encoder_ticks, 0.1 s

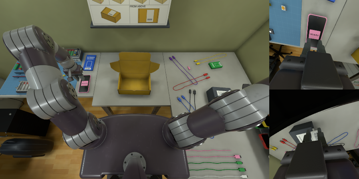R joints 68 36 17 79 0 48 32, 235 -619 924, -1 0 -100, -99 16 0, 25. L joints 27 27 28 91 0 33 -25, 422 371 879, 1 0 -100, 4 -100 0, 25. Torso joints 683. Base. Head 0 63. Camera 5 -1 1538, 45 0 -89, 0 -100 0
2820,2452,2246,2949,2044,2593,2407,25,2355,2359,2367,3084,2050,2424,1763,25,683,0,0,2048,2049,2765

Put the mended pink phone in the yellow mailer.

2819,2452,2246,2949,2044,2593,2408,25,2353,2377,2371,3072,2049,2413,1765,65,683,0,0,2048,2050,2764
